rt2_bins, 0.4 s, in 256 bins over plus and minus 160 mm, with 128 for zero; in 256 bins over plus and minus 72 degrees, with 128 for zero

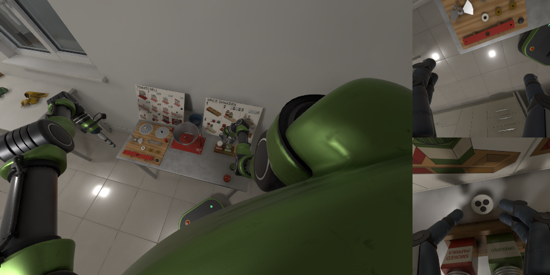R 471 -459 842, 0 0 -100, -76 -64 0, 53, tips 0 -36 145, 12 35 146, -12 35 147. L 718 244 1141, 4 1 -100, -94 -34 -4, 126, tips 0 75 145, 12 -74 147, -12 -74 147. Base. Camera 94 -36 1802, 43 -26 -86, -52 -86 0

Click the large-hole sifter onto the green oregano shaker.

0 128 127 114 128 128 128 168 128 133 128 128 123 128 128 124 128 128 128 128 128 128 128 0 128 128 128 128 128 128 128 128 128 128 128 128
